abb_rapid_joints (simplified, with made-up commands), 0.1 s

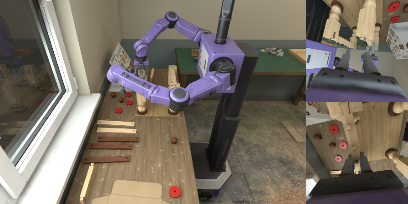R joints 118 22 57 92 93 82 123, 518 -79 223, 1 0 -100, -100 -1 -1, 21. L joints 77 37 113 70 -5 -121 -41, 524 113 316, -45 -72 -53, 85 -52 0, 40. Torso joints 822. Base. Camera 411 1128 897, 2 -80 -60, -100 -2 0
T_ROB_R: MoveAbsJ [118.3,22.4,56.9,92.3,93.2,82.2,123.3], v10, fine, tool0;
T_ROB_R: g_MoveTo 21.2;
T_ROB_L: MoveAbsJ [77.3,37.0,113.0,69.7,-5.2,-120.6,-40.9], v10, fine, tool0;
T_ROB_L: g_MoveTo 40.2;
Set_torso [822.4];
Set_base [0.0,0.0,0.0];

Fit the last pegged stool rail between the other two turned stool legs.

T_ROB_R: MoveAbsJ [117.9,22.4,56.8,92.5,92.9,81.6,123.8], v30, fine, tool0;
T_ROB_R: g_MoveTo 7.9;
T_ROB_L: MoveAbsJ [77.3,36.9,112.9,69.5,-5.0,-120.8,-40.8], v10, fine, tool0;
Set_base [0.1,0.0,0.0];
